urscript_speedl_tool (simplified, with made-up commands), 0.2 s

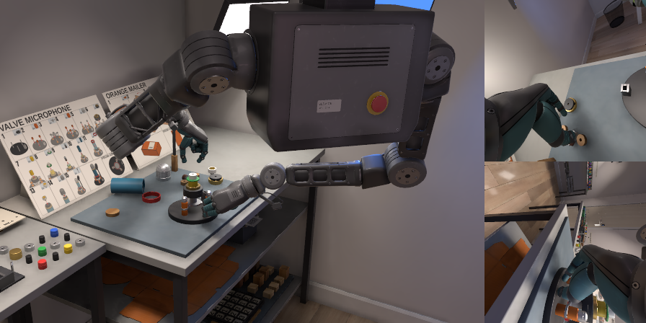R -75 701 1371, -58 62 53, -68 -2 -73, 5, tips 14 33 124, 15 61 125, 6 44 74, -10 40 66. L -145 624 1596, -18 97 17, -92 -11 -37, 20, tips 15 -23 124, 15 -71 125, 7 -43 74, -10 -40 66. Base. Camera 738, 1 37 93, 100 -3 0

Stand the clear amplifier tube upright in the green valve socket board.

right: speedl(in_tool([0.000, 0.000, 0.000, 0.00, 0.00, 0.00]), a=5)
right: rq_move(239)
right: set_thumb([0.000, 0.000, 0.000])
right: set_index([0.000, 0.000, 0.000])
right: set_middle([0.000, 0.000, 0.000])
right: set_ring([0.000, 0.000, 0.000])
left: speedl(in_tool([-0.113, -0.029, 0.144, -0.06, -0.09, -1.15]), a=5)
left: rq_move(202)
left: set_thumb([0.000, 0.000, 0.000])
left: set_index([0.000, 0.000, 0.000])
left: set_middle([0.000, 0.000, 0.000])
left: set_ring([0.000, 0.000, 0.000])
set_base([0.000, 0.000, 0.00])
